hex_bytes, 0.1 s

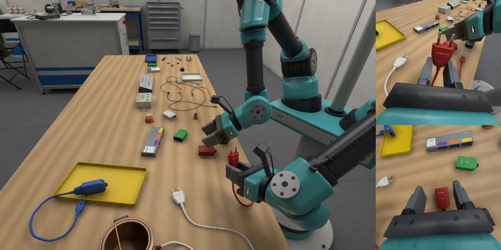R 75 446 607, -81 59 3, 4 0 100, 60. L 136 428 426, -57 27 78, 82 11 56, 26. Camera 1324, 1 55 83, 100 -2 0

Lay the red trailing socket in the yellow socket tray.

8008008008008008005D881E8097DA8098EB79AFE5
